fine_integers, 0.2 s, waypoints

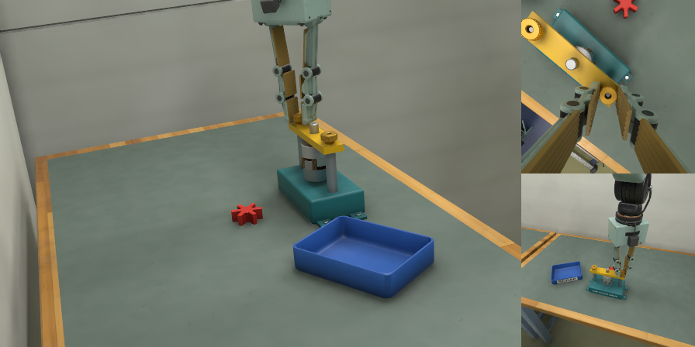R 779 -137 160, 0 0 -100, 55 -83 0, 27. Camera 1197 1045 510, -25 -90 -35, -95 30 -10
77933,-13663,15987,-30043,-9100,-37,2653

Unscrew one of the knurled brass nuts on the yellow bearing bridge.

77921,-13662,16180,-27815,-14544,-30,1780
